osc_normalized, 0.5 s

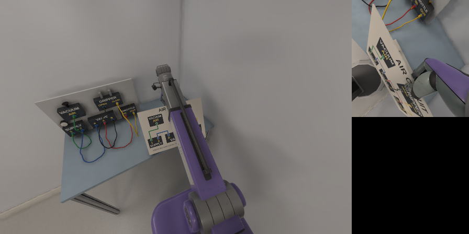R 581 -39 253, -65 -25 -72, 68 23 -70, 0, tips 16 43 121, 19 56 121, 3 51 123, -12 49 119, -28 51 106. Base. Camera 31 141 775, 65 -26 -72, -37 -93 0

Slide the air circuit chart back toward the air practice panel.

[0.050, 0.045, -0.045, -0.006, -0.003, -0.010, 1.00, -0.008, -0.001, 0.001, 0.000, 0.000, 0.000, 0.000, -0.010, -0.006, 0.000, 0.000, 0.000, 0.000, 0.000, 0.000, 0.000, 0.000, 0.000]
